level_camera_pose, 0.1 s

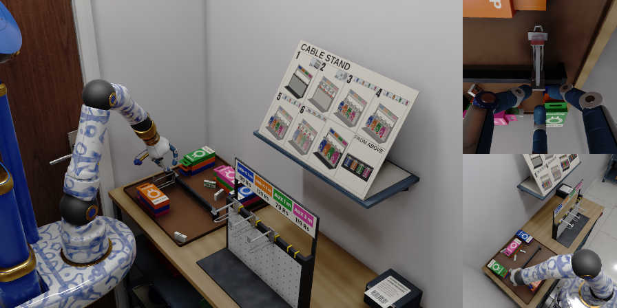R -226 1191 1773, 33 91 25, -17 -20 96, 26, tips 0 -21 147, 18 11 146, -18 11 147. Base. Camera 1290, 0 54 84, 100 0 0
R443798693533591525483480596026t500500500i500500500m500500500 B500500500

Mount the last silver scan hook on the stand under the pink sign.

R444798693533591525483480597026
